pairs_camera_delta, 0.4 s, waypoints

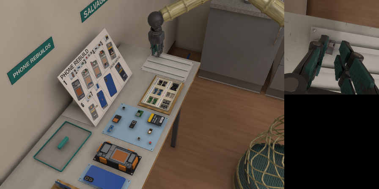R 90 -259 1690, 8 60 79, 86 36 -36, 24. Base. Camera 1904, 0 -71 -70

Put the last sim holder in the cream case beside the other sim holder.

position x=+0 y=+15 z=+14 | base forward=+0 left=+0 turn_left=+0.0
